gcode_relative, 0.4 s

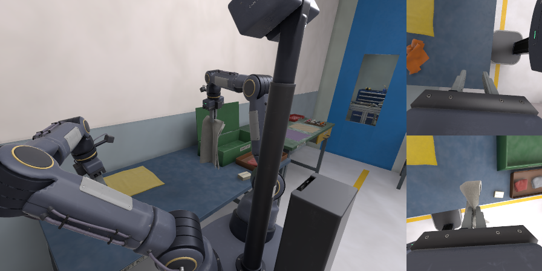R 490 -366 1228, 9 -18 -98, -2 -98 18, 7. L 451 235 1092, 0 -26 -96, -100 1 0, 38. Base. Camera -239 453 1523, 66 -68 -33, -70 -71 6

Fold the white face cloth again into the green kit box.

T1 G91 G1 X0.4 Y-0.2 Z-0.1 A0.0 B0.0 C0.0 S5.2
T2 G91 G1 X0.7 Y0.1 Z0.1
M100 (base) 15.5 -32.3 0.0
